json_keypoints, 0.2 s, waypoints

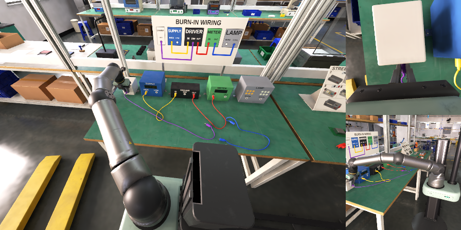R 382 -690 54, -1 -29 -96, -100 0 1, 13. Base. Head -84 48. Camera -59 73 660, 7 -67 -74, -99 -10 0
{"arm": {"points": [382.4, -655.1, 169.0, 398.0, -689.9, 54.1, 365.3, -689.8, 54.3]}, "base": [0.0, 0.0, 0.000], "head": [-1.466, 0.833]}

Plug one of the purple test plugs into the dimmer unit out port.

{"arm": {"points": [381.2, -664.1, 169.4, 390.8, -700.8, 55.1, 370.8, -700.8, 55.2]}, "head": [-1.463, 0.833]}
